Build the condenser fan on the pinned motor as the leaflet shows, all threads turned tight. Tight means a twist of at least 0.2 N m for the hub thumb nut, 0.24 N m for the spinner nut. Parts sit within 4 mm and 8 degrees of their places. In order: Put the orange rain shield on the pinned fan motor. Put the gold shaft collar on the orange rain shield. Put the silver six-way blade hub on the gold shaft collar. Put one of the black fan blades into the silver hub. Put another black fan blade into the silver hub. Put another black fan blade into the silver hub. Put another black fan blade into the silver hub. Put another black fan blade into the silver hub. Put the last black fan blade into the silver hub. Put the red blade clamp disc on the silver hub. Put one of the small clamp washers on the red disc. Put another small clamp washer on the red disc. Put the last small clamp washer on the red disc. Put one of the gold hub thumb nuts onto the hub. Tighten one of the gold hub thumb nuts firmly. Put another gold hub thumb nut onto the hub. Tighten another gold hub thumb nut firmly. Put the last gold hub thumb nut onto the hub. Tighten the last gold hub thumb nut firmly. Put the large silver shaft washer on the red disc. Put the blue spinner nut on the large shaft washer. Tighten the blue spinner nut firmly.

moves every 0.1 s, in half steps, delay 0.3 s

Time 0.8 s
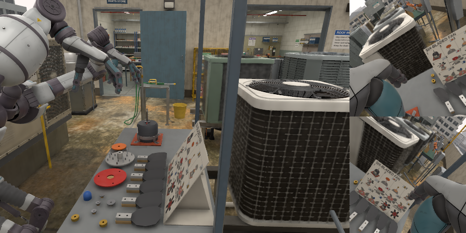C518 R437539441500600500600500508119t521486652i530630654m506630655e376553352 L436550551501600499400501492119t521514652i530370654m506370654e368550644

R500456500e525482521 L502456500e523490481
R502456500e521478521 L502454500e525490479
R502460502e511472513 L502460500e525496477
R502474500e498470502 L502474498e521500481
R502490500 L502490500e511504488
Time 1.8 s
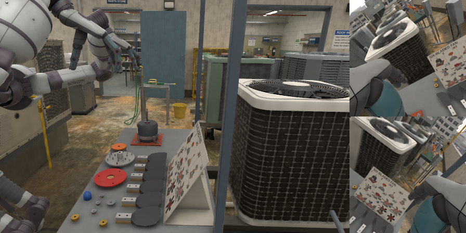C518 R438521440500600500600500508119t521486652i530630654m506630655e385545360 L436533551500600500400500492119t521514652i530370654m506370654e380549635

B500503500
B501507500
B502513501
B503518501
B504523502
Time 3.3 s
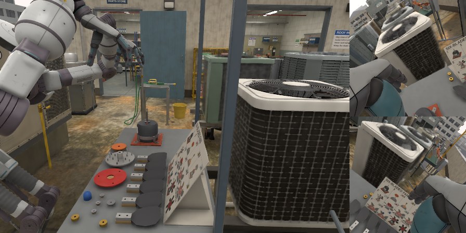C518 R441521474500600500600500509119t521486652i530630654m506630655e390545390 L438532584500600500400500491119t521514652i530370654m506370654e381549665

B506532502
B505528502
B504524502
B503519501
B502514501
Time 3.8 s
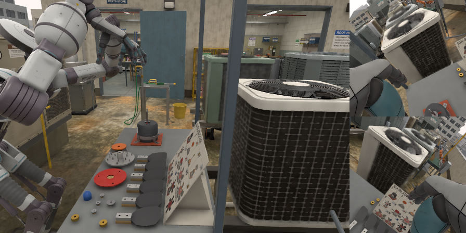C518 R443521493500600500599500510119t521486652i530630654m506630655e392545409 L438532604500600500401500490119t521514652i530370654m506370654e381549684

R500500496 B501509500
hold
hold
hold
hold
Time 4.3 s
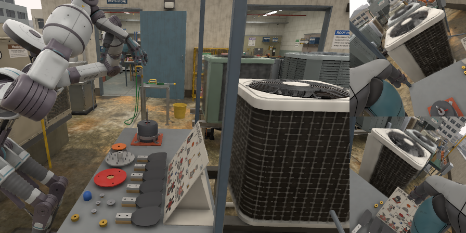C518 R443521502500600500599500510119t521486652i530630654m506630655e393545419 L439532612500600500401500490119t521514652i530370654m506370654e381549694

hold
hold
hold
Li501500500
Li502500500m501500500
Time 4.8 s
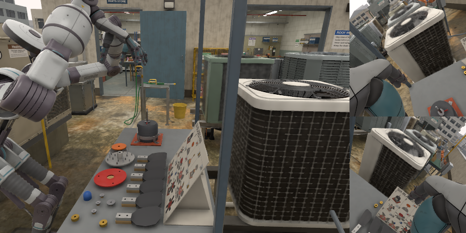C518 R443521501500600500599500510119t521486652i530630654m506630655e393545419 L439532612500600500401500490119t521514652i530370654m506370654e381549694

Li503500500m502500500
Lm503500500
hold
hold
hold
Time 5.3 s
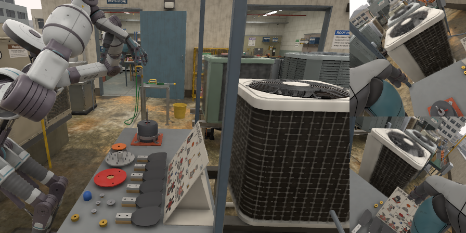C518 R443521501500600500599500510119t521486652i530630654m506630655e393545419 L439532612500600500401500490119t521514652i533371654m508370654e381549694

hold
L497514492t500498501i501505501m500502500e491494509
L491534483t500495501i501508501m500506500e477484518
L486568471500496500500t500492501i500510500m500509500e462474531
L479598462500490500500t500490501i500505500m500510500e453462535
L475620454500484500500t500491501i500504500m500505500e460458527
L475630452498480500500m500505500e483476509
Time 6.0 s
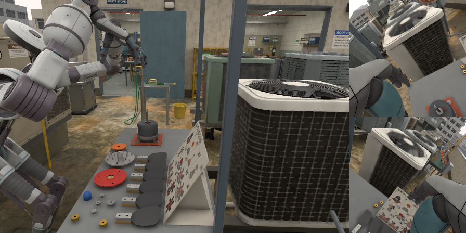C518 R443521501500600500599500510119t521486652i530630654m506630655e393545419 L438537609500600500401500489115t522511653i534378655m509374654e379548695

L476634450498478500500t500500501i500504500m500502500e511498489
L476636450498476500500t500508498i500501500e526508480
L476634450500476500500t500503499m500501500e538512471
L476632450500476500500e543502463
L476632450500476500500t500497499e550498451
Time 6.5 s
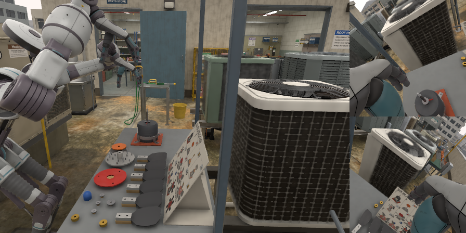C518 R443521501500600500599500510119t521486652i530630654m506630655e393545419 L432568598501600500404501474098t522502655i534384655m509383654e373541699

L475632452500476500500t500497500e555498440
L475632452500476500500i500502500m500502500e559494430
L475634452500476502500t500489502i500506501m500506500e564504420
L477632452500476500500t499500500i500499500m500499500e567508413
L477632454500478500500t500501499i500498500m500498500e566532415
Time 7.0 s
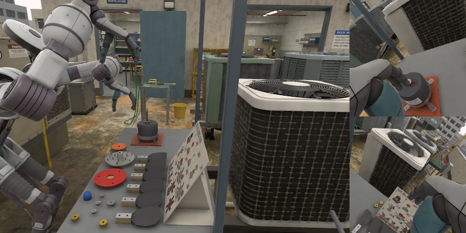C518 R443521501500600500599500510119t521486652i530630654m506630655e393545419 L426602585501600500411501454098t522502653i534384655m509384654e385542688

L477628456500484500500e556560424
Re502504500 L479618460500490500500e547576437
L488586473e529556458
L491564487e516544479
L500522496498500500500
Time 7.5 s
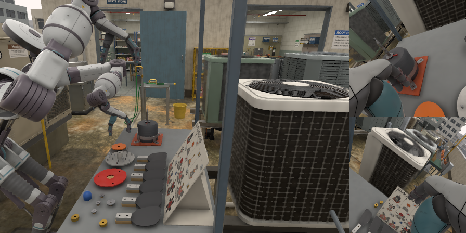C518 R443521501500600500599500510119t521486652i530630654m506630655e393545419 L420636573500600500421500438095t522500653i534384655m509384654e401549668

hold
hold
hold
L502500500
hold
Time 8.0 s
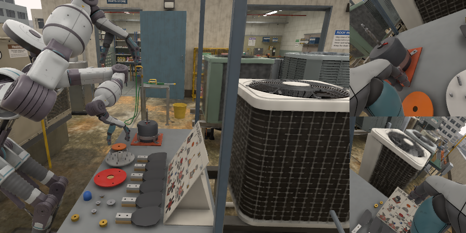C518 R443521501500600500599500510119t521486652i530630654m506630655e393545419 L419647571500600500422500437095t522500653i534384655m509384654e405558662

hold
L502500500
hold
hold
hold
L498518500
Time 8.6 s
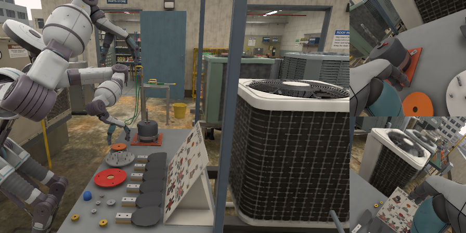C518 R443521501500600500599500510119t521486652i530630654m506630655e393545419 L419647571500600500422500438096t522500653i534384655m509384654e405558662

L498536498
L498546498
L498540498500498498500e507520488
L498524500e505508490
Le500506496
L500500500
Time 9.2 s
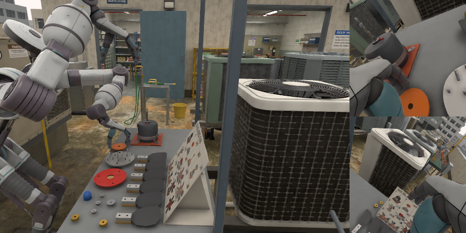C518 R443521501500600500599500510119t521486652i530630654m506630655e393545419 L419654570500600500422500437096t522500653i534384655m509384654e406562661

Lt500497500m500502500
Lt500494500i500504500m500505500
Lt500494500
Lt500494500i500504500m500505500
Lt500495500i500504500m500505500
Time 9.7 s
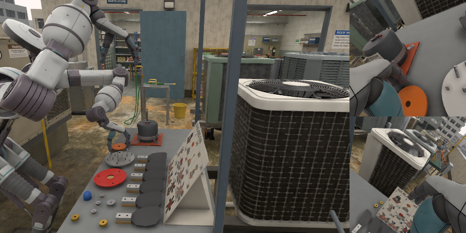C518 R443521501500600500599500510119t521486652i530630654m506630655e393545419 L419656570501600500422500437093t522499653i534384655m509385654e406564660

Lt500495500i500504500m500505500
Lt499500500i500504500m501500500
Lt499499500i500499500m501500500
Lt500491500i500502500m500503500
Lt501484500i500505500m499507499
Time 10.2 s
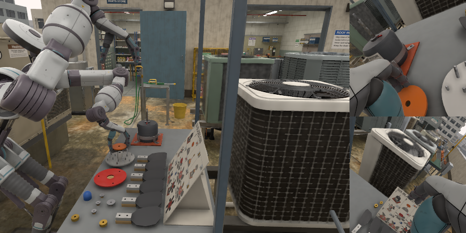C518 R443521501500600500599500510119t521486652i530630654m506630655e393545419 L419656570501600500422500437082t522493653i534391655m509391655e406564660

Lt501480500i499508500m499510499
Li499508500m500510499
Lt501482499i499510500m500511499
hold
hold
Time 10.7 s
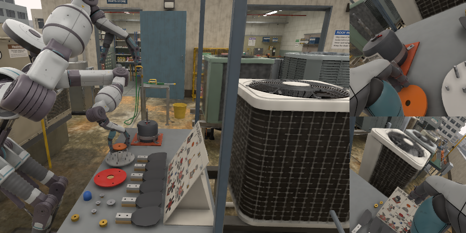C518 R443521501500600500599500510119t521486652i530630654m506630655e393545419 L419656570501600500422500437079t522490653i534391655m508391654e406564660

hold
hold
hold
L498500500
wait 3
L500482500
L502460500500502500500e498472504
L504426502500504500500e493444514
L508398507500506500500e484430523
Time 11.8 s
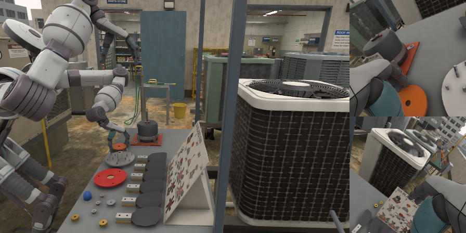C518 R443521501500600500599500510119t521486652i530630654m506630655e393545419 L419656570500600500422500437079t522490653i534391655m508391654e406564660

L517376515500510500500e471416542
Re496496498 L524370524500514502500e460414553
L536372533500518502500e447416564
L547380542500518500500e438426574
L560388555500518500500
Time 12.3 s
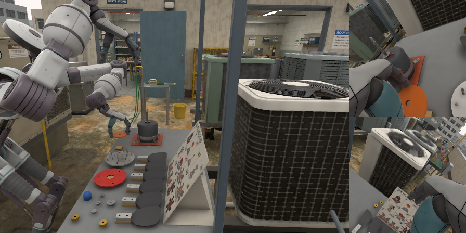C518 R443521501500600500599500510119t521486652i530630654m506630655e393545419 L421633572501600500419500442079t522490653i534391655m508391654e403550665

L570398563500518500500
L577412572500520500500e428474575
L585426576500518498500e433484569
L592446583498516498500e439496560
L594468585498514498500
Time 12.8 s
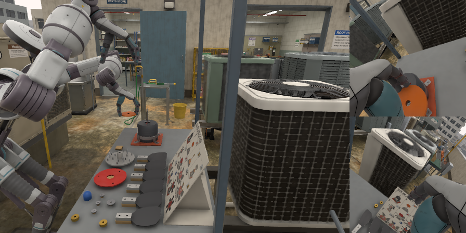C518 R443521501500600500599500510119t521486652i530630654m506630655e393545419 L435604585500600500410500456079t522490653i534391655m508391654e387533683

L581498574500510498500
L560524557500506498500
L532540528
L511538509
L500524498e502506500
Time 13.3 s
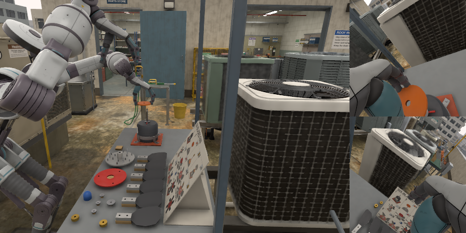C518 R443521501500600500599500510119t521486652i530630654m506630655e393545419 L456595605500600500406500467079t522490653i534391655m508391654e373533697

hold
hold
hold
L500506500500500502500
L500510498
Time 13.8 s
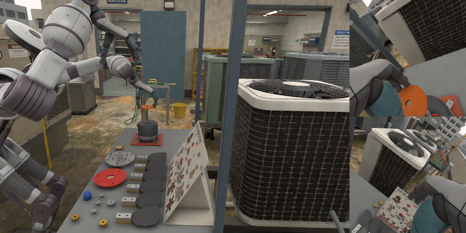C518 R443521501500600500599500510119t521486652i530630654m506630655e393545419 L459601607501600499405501468079t522490653i534391655m508391654e373537698

L500512498
L500510500
L500514500
L500520500
L500528500
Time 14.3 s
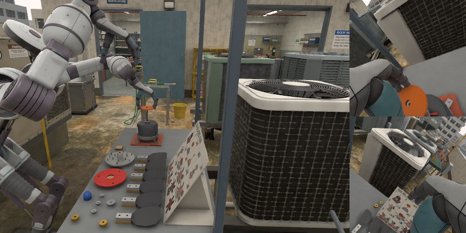C518 R443521501500600500599500510119t521486652i530630654m506630655e393545419 L459602607500600499405500468079t522490653i534391655m508391654e373538698

L500532500
L500540500e504514500
L498550500e506518498
L500560500e506522500
L500564500e506528502
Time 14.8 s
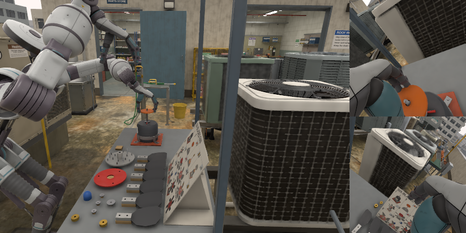C518 R443521501500600500599500510119t521486652i530630654m506630655e393545419 L459608607500600499405500468079t522490653i534391655m508391654e374541698

L500556500e506530502
L500540500e504520500
L498526500e502512502
Le500502500
hold
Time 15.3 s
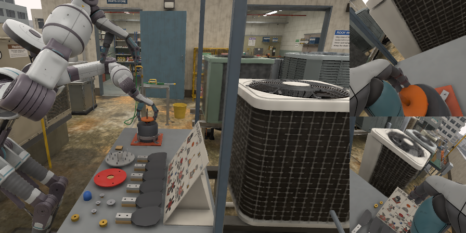C518 R443521501500600500599500510119t521486652i530630654m506630655e393545419 L459623607500600499405500468079t522490653i534391655m508391654e376547698

hold
Lt500486499i499507500m501507499
Lt500495500i500502500m500503500
Lt500501500i500499500m500499500
hold
Li500499500m500499500
Lt500501500i500499500
Lt500503500i500497500m500497500
Lt500504500i500496500m500496500
